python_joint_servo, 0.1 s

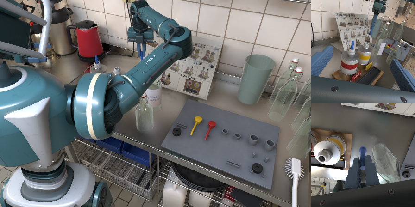R joints 109 42 -105 79 -76 89 36, 541 -265 258, 2 1 -100, -1 -100 -1, 10. L joints 67 66 -76 98 -12 45 -94, 499 168 273, 24 -97 -10, -97 -24 -1, 110. Torso joints 508. Base. Camera -400 -401 819, 73 6 -68, 7 -100 0
right.servo_j([1.905, 0.741, -1.835, 1.384, -1.328, 1.561, 0.623])
right.gripper.move(0.010)
left.servo_j([1.165, 1.154, -1.331, 1.704, -0.208, 0.787, -1.641])
left.gripper.move(0.110)
torso.move(0.508)
base.move(0.000, 0.000, 0.000)

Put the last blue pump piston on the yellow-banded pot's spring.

right.servo_j([1.906, 0.657, -1.825, 1.382, -1.308, 1.563, 0.678])
right.gripper.move(0.000)
left.servo_j([1.164, 1.154, -1.331, 1.703, -0.207, 0.787, -1.641])
